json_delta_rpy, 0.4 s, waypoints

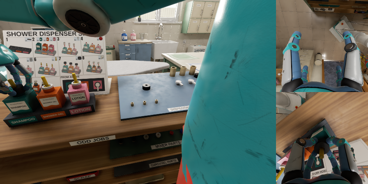R 604 -125 115, -1 0 -100, 85 -52 0, 34, tips 0 -24 123, 23 0 123, 0 23 123, -24 0 123. L 436 285 323, 0 0 -100, 0 -100 0, 126, tips 0 73 123, 73 0 123, 0 -73 123, -73 0 123. Base. Head -58 31. Camera 124 -76 281, 45 -73 -52, -85 -53 0

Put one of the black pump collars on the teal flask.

{"right": {"position": {"x": -0.3, "y": 0.1, "z": -1.8}, "rotation": {"roll": 0.0, "pitch": -0.1, "yaw": -43.6}, "grip": 0.15, "thumb": {"thumb_x": 0.0, "thumb_y": 10.0, "thumb_z": -4.0}, "index": {"index_x": -15.4, "index_y": 0.0, "index_z": -6.5}, "middle": {"middle_x": 2.0, "middle_y": -15.0, "middle_z": -6.0}, "ring": {"ring_x": 16.3, "ring_y": 0.0, "ring_z": -7.2}}, "left": {"position": {"x": -0.2, "y": -0.2, "z": 0.1}, "rotation": {"roll": 0.0, "pitch": -0.1, "yaw": 0.0}}}
